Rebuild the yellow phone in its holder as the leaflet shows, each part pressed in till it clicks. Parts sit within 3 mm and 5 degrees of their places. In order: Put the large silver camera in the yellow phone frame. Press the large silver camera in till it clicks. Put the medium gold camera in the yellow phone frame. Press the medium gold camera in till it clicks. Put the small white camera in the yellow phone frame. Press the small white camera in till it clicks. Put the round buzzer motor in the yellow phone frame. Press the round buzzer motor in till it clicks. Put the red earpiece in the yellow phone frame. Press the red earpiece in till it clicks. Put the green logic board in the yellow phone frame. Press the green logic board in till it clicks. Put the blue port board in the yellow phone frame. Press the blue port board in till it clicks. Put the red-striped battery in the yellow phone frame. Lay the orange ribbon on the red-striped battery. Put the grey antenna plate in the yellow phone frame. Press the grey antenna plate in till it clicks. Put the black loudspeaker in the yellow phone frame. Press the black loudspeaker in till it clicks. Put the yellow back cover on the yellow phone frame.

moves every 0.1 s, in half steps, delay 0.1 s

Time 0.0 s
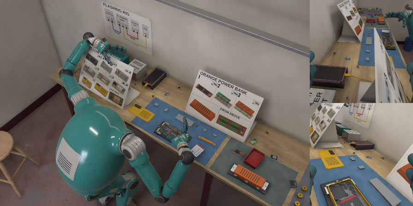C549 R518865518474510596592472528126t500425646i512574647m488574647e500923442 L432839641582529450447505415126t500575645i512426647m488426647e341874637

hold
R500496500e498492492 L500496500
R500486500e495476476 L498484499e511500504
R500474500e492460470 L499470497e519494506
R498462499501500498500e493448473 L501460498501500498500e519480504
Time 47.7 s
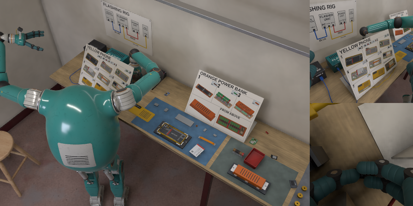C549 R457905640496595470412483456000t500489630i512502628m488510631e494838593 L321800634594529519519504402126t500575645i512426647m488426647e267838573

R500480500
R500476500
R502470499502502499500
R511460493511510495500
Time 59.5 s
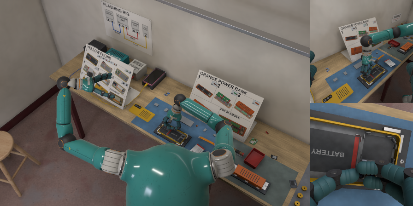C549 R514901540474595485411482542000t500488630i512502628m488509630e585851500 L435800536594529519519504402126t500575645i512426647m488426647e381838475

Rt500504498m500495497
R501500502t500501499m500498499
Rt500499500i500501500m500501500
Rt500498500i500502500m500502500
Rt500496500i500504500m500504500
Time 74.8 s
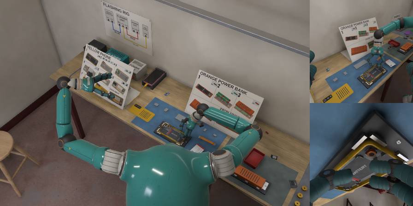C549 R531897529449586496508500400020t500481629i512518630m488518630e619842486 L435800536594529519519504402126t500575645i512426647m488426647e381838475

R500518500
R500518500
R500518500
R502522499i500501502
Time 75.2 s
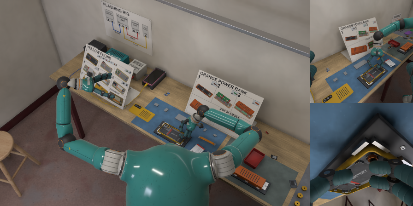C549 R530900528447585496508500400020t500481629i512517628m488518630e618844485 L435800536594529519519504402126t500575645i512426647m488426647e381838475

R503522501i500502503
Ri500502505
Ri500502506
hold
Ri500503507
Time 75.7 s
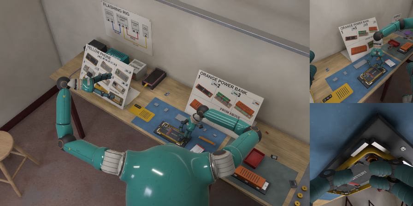C549 R530900528448585496508500400019t500481629i512517627m488518630e618844485 L435800536594529519519504402126t500575645i512426647m488426647e381838475

Ri500503507
R505514501i500504508
R523494503i500504508
R542470503i500504508
R564454498504502500500i500504505
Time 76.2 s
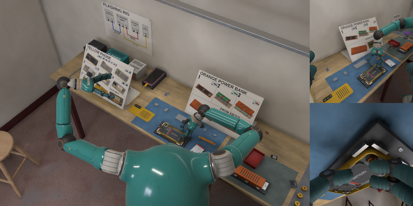C549 R534897529448585496508500400021t500481629i512520635m488518630e621842483 L435800537594529519519504402126t500575645i512426647m488426647e381839475

R579448492507506496500i500499498
R586460483514516480500i500497495
R586470480521524466500
R589476477522528463500
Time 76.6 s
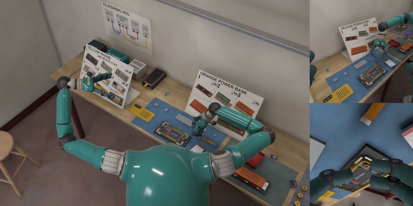C549 R551889527458590507500508400020t500481629i512518632m488518630e631834476 L435799536594529519519505402126t500575645i512426647m488426647e381838475

R591482473520530464500t500501500e538440451
R592488470515530467500
R593488472510530470500t500500499i500499499
R593494469505528474500t500501500
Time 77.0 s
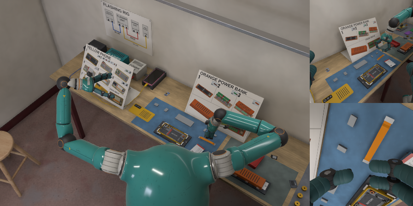C549 R574885520490596528480525405019t500481629i512518631m488518630e641819462 L435800536594529519519504402126t500575645i512426647m488426647e381838475

R593496469504528476500
R593496469502528476500
R593498472500528477500
R594500473498526478500
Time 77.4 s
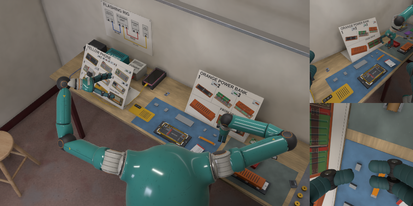C549 R596884513513595529465532412018t500482629i512517630m488518630e645811451 L435800536594529519519504402126t500575645i512426647m488426647e381838475

R595502475496526479500
R595504480496528482500m500499500
R597504483494528483500
R599508489494528483500
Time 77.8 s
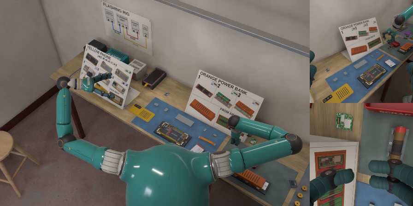C549 R615884509530593523454535418018t500482629i512517630m488517630e646806445 L435800536594529519519504402126t500575645i512426647m488426647e381838475

R598510496493526485500
R597514506494526490500
R596518516496524498500
R592522528499522510500
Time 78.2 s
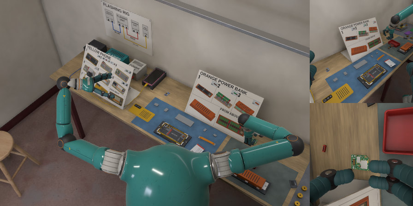C549 R639887509541590510440536428018t500482629i512517630m488517630e646805442 L435800536594529519519504402126t500575645i512426647m488426647e381838475

R588526538503522524500
R577534549504522537500
R565536557506518545500
R548538555507516538500
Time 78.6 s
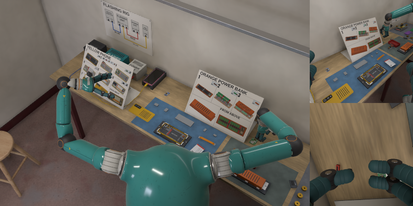C549 R654893518522597507424522439018t500482629i512517630m488517630e646808444 L435800536594529519519504402126t500575645i512426647m488426647e381838475

R534538547505516523500
R518538541503512510500e489538540
R509534534504508500500
R505520520
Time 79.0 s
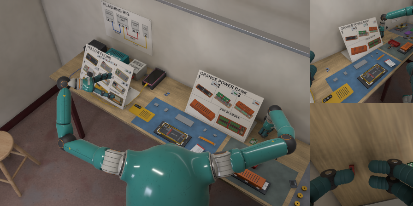C549 R661903529508599509415512448018t500482629i512517630m488517630e644820454 L435800536594529519519504402126t500575645i512426647m488426647e381838475

hold
hold
hold
hold
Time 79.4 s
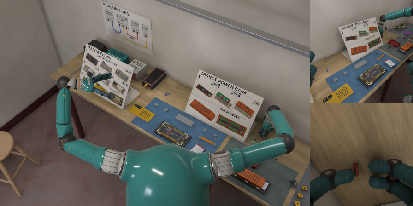C549 R661903529509599510415513449018t500482629i512517630m488517630e644820455 L435800536594529519519504402126t500575645i512426647m488426647e381838475

R503500505499500498500
R505500509
R503502510
R503504510497500499500
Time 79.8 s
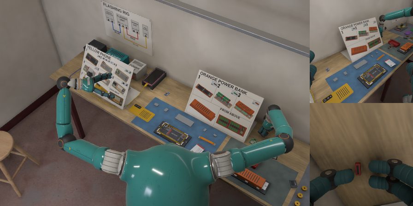C549 R662903530509599509415513449018t500482629i512517630m488517630e643821456 L435800536594529519519504402126t500575645i512426647m488426647e381838475

R504506507
R502508503
R500510500
R500512500
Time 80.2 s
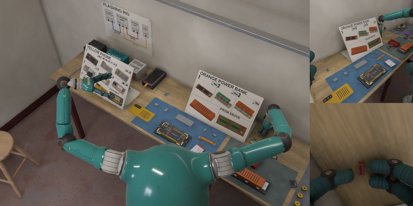C549 R662905532510599508415512448018t500482629i512517630m488517630e642823458 L435800536594529519519504402126t500575645i512426647m488426647e381838475

R500512500
R500510500
R500500500i500500501
Ri500500501
Ri500500501
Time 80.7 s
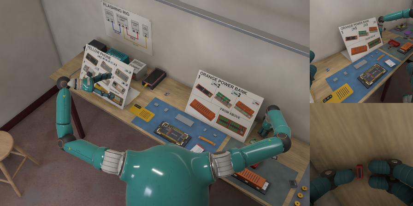C549 R662906531510599508415512448017t500482629i512517630m488516630e642824458 L435800536594529519519504402126t500575645i512426647m488426647e381838475

Ri500500501
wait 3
R501500502503500501500
Rt500504500i500496500m500496500
Rt500505500i500495500m500495500
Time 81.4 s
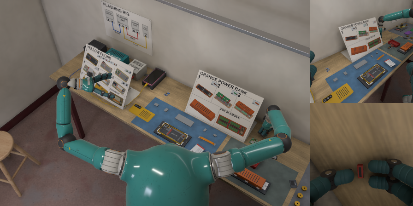C549 R662906532509599509415513449016t500483629i512516631m488516630e642823458 L435800536594529519519504402126t500575645i512426647m488426647e381838475

Ri500495500
Rt500504500i500495500m500495500
Rt500503500i500495500m500495500
Rt500503500i500495500m500495500
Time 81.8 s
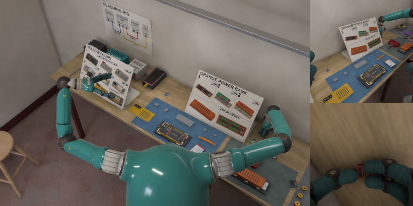C549 R662906532509599509415513449004t500488630i512510631m488510630e642823458 L435800536594529519519504402126t500575645i512426647m488426647e381838475

Rt500504500i500495500m500495500
Rt500500499i500499499m500499499
Rt500502497i500498498m500498498
hold
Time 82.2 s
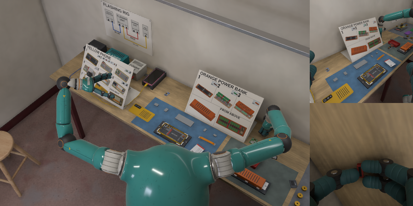C549 R662906532509599509415513449003t500488629i512508631m488508631e642823458 L435800536594529519519504402126t500575645i512426647m488426647e381838475

Rt500504498i500497499m500497499
Ri500497499m500497499
Rt500505498
Ri500496498m500496498
Rt500506497
R500496496
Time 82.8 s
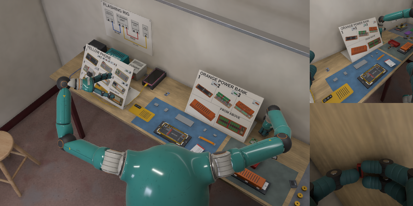C549 R662906532509599509415513449002t500489629i512508631m488508631e642823458 L435800536594529519519504402126t500575645i512426647m488426647e381838475

R497474480
R494448464501498497500
R478440448500496484500
R460444438498496471500
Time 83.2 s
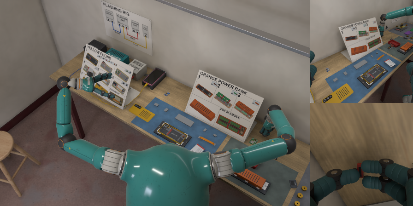C549 R660897525515598510417518447002t500489630i512508631m488508631e646814449 L435800536594529519519504402126t500575645i512426647m488426647e381838475

R439452439499496463500
R423460446498496462500
R411470458503496470500
R405476471507494481500
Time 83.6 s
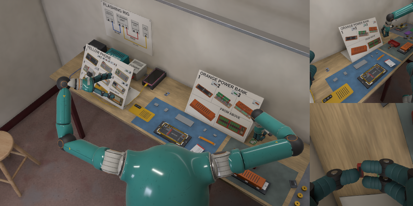C549 R645888513540591511426539445002t500489630i512508631m488508631e646805442 L435800536594529519519504402126t500575645i512426647m488426647e381838475

R400482481509492495500
R399486491509492506500
R400488500511490514500
R398492506511490519500
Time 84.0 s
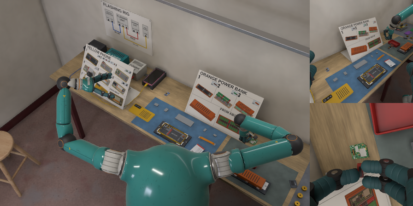C549 R625884510539590519429543444002t500489630i512508631m488508631e646806444 L435800536594529519519504402126t500575645i512426647m488426647e381838475

R399494510510490520500
R400496516511488522500
R402498520509488523500e491522536
R402498524509490523500
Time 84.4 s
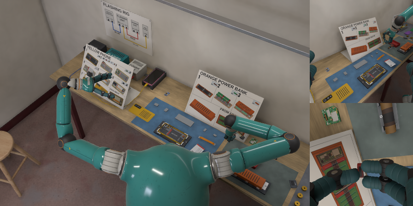C549 R600883514521593531428536441002t500489630i512508631m488508631e645812451 L435800536594529519519504402126t500575645i512426647m488426647e381838475

R403498526511490522500
R404500528510490520500
R404500530510490517500
R404502530512490512500
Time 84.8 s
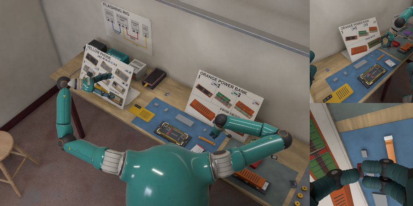C549 R578883520505592539427530438002t500489630i512508631m488508631e640821463 L435800536594529519519504402126t500575645i512426647m488426647e381838475

R404502530510492508500
R403502533510492508500
R404504535507492508500
R404506535504492507500
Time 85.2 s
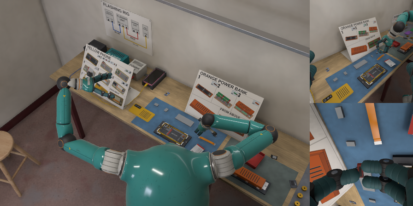C549 R556884528496589545430529435002t500489630i512508631m488508631e629832478 L435800536594529519519504402126t500575645i512426647m488426647e381838475

R403506533501492506500
R403506533498492504500
R403510533488494500500
R403512533481494495500
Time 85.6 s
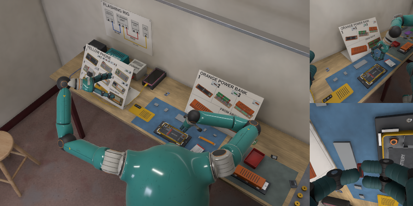C549 R538885535492590543432526432002t500489630i512508631m488508631e616837489 L435800536594529519519504402126t500575645i512426647m488426647e381838475

R402516531476494491500
R403520529475494490500
R415526521475496485500
R428532516476498484500
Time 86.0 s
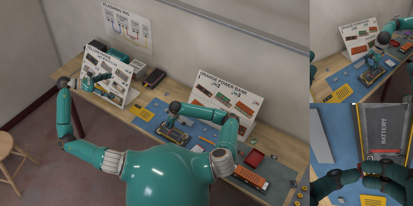C549 R514890541499597522437517424002t500489630i512508631m488508631e585837505 L435800536594529519519504402126t500575645i512426647m488426647e381838475

R450536510481498488500
R470538504488498491500
R487524501
R497508499
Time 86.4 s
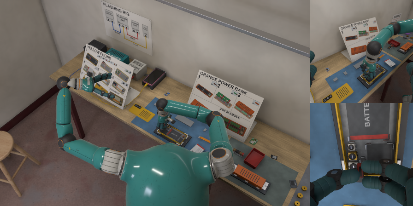C549 R506897542506599512439513422002t500489630i512508631m488508631e572838506 L435800536594529519519504402126t500575645i512426647m488426647e381838475

hold
hold
R500502500
R501506502
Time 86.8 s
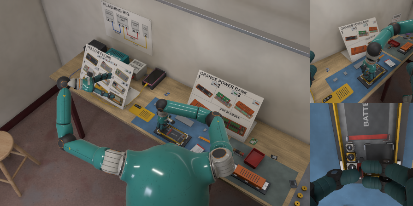C549 R506898542505599512439513422002t500489630i512508631m488508631e572839506 L435800536594529519519504402126t500575645i512426647m488426647e381838475

R501510502
R501510502497500499500
R498510501
R498510501500500500500
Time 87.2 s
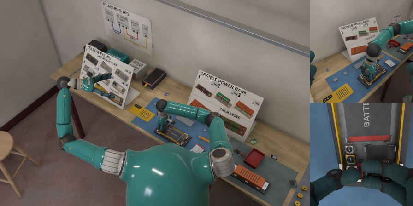C549 R506900542506599511439512422002t500489630i512508631m488508631e571840506 L435800536594529519519504402126t500575645i512426647m488426647e381838475

R500510500t500504498i500495497m500495497
R500510500
R500510500
R500500500
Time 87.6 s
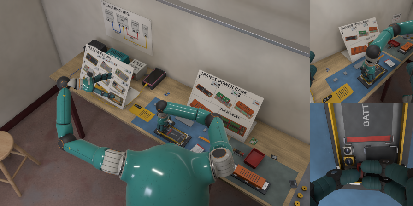C549 R506902543506599512439513422002t500489630i512508631m488508630e571841506 L435800536594529519519504402126t500575645i512426647m488426647e381838475

hold
hold
hold
hold
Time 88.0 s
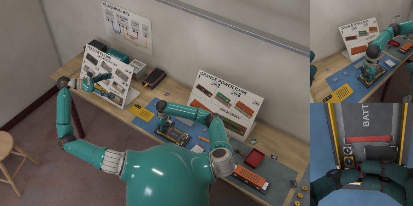C549 R506902543506599511439513422002t500489630i512507631m488508630e571841506 L435800536594529519519504402126t500575645i512426647m488426647e381838475

hold
R499500498500498500500
R498500497500496500500i500497498m500497498
Rt500501499i500499499m500499499
R500500500500498500500t500499500i500501500m500501500
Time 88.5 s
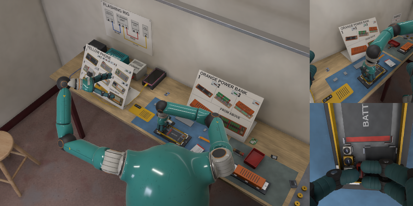C549 R506901542505599512440513421002t500489630i512507630m488507630e571841506 L435800536594529519519504402126t500575645i512426647m488426647e381838475

R500500500t500498500i500503500m500503500
Rt500496500i500504500m500504500
Rt500495500i500505500m500505500
Ri500505500m500505500
